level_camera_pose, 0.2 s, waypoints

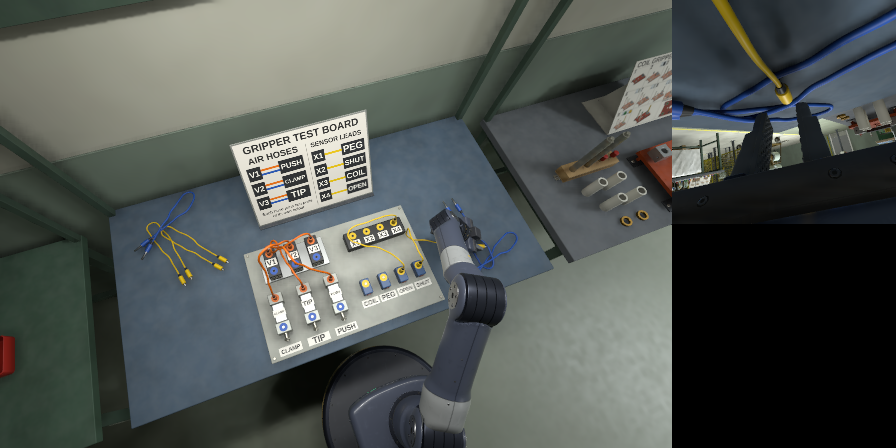R 516 1043 374, 74 67 -3, 3 1 100, 25. Base. Camera 1086, 3 92 39, 100 -3 0
R629761343574567497503501600025 B500500500

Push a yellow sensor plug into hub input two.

R632765343578562495505501600025
